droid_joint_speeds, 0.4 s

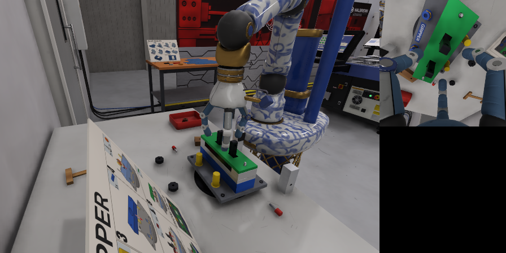R joints -34 26 -25 89 12 68 23, 526 127 143, 0 -1 -100, 96 -29 0, 75, tips 0 -45 146, 40 23 146, -40 23 146. Torso joints 488. Base. Camera 899 411 394, -60 -67 -44, -75 66 2

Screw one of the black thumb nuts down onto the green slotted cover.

[0.20, -0.02, 0.10, -0.17, -0.07, 0.17, -0.64, 0.69, 0.000, 0.023, 0.000, -0.018, -0.011, 0.000, 0.018, -0.011, 0.000, 0.000, 0.000, 0.000, 0.000]
